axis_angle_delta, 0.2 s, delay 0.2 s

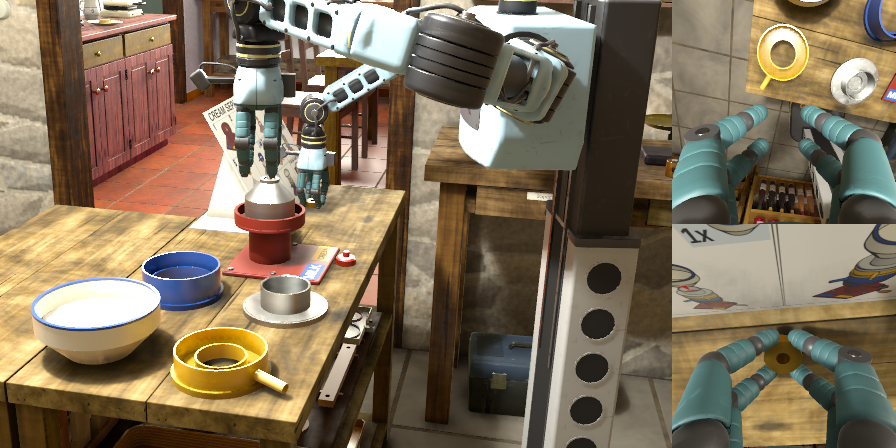R 393 -523 24, 0 0 -100, -28 -96 0, 7, tips 20 -11 129, 19 11 130, -19 13 130, -19 -14 130. L 446 272 330, 0 0 -100, 0 -100 0, 29, tips 19 22 131, 19 -22 131, -19 -22 131, -19 23 131. Base. Camera 342 1397 631, 0 -94 -33, -100 0 2

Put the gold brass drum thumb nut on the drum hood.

right position: 0.9 4.2 7.8; rotation: -0.01 -0.01 1.00 17.1; gripper: 0.0; thumb: -0.1 1.1 -0.5; index: 0.0 -2.0 -1.0; middle: 0.0 -2.2 -1.1; ring: 0.0 2.4 -1.2
left position: 0.0 0.0 0.0; rotation: -0.98 -0.21 -0.04 0.1; gripper: 2.9; thumb: 0.0 0.0 0.0; index: 0.0 0.0 0.0; middle: 0.0 0.0 0.0; ring: 0.0 0.0 0.0
